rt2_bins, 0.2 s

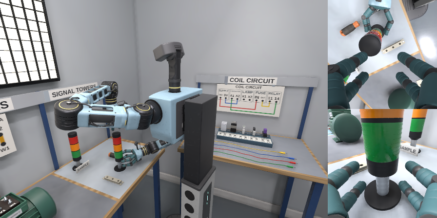R 350 159 54, 42 90 -13, 91 -42 0, 69, tips 19 -42 131, 19 43 131, -19 35 131, -19 -35 131. L 335 199 309, 1 0 -100, -96 29 -1, 44, tips 19 30 131, 19 -30 131, -19 -31 131, -19 31 131. Base. Camera -428 721 674, 58 -76 -29, -80 -61 -2

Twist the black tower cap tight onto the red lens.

0 118 108 136 128 128 128 100 128 132 129 128 124 128 128 127 128 128 130 129 118 139 133 128 128 128 153 128 128 128 128 128 128 128 128 128 128 128 128 128 128 128
